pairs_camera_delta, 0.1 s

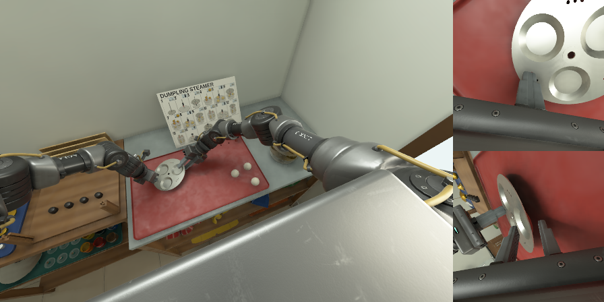R -216 77 809, -70 64 32, 57 23 79, 33. L -352 137 792, 8 41 91, 92 32 -23, 0. Base. Head -22 54. Camera 746, 0 -58 -81

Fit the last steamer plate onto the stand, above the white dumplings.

R: position x=-7 y=+7 z=+4 rotation rx=+0.0 ry=+0.1 rz=+0.0 | L: position x=+0 y=+1 z=+2 grip=+1 | base forward=+0 left=+0 turn_left=+0.0 | head pan=-0.1 tilt=+0.0
